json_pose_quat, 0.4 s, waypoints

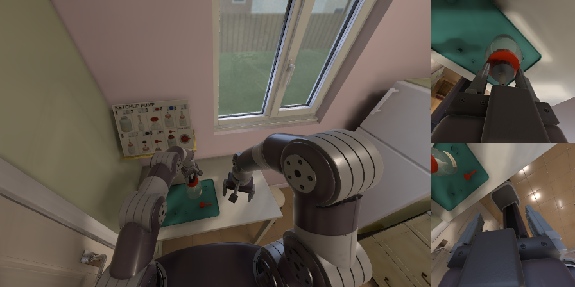R 319 -131 396, 0 1 -100, -33 -94 -1, 94. L 566 91 185, -1 0 -100, 58 -82 0, 59. Base. Camera 26 -9 979, 73 -7 -68, -10 -99 0
{"right": {"position": [0.319, -0.131, 0.396], "rotation": [0.004, -0.986, 0.166, -0.001], "gripper": 0.094}, "left": {"position": [0.566, 0.091, 0.185], "rotation": [0.001, -0.953, -0.303, 0.003], "gripper": 0.059}, "base": [0.000, 0.000, 0.000]}

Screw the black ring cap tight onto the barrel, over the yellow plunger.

{"left": {"position": [0.565, 0.091, 0.185], "rotation": [0.001, -0.952, -0.306, 0.005], "gripper": 0.019}}
